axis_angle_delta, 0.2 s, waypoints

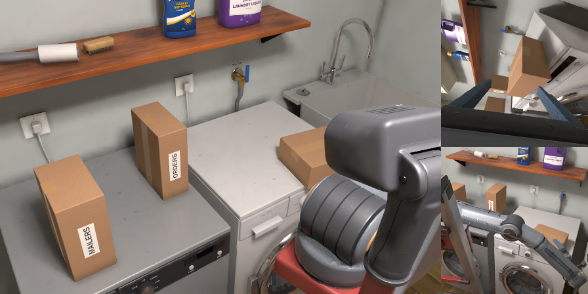R 147 -667 966, 93 35 -15, -10 -14 -98, 128. Camera -147 538 1774, 52 -63 -58, -76 -65 3

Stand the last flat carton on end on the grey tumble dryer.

position: 0.0 0.1 -3.8; rotation: 0.75 -0.59 -0.31 7.4
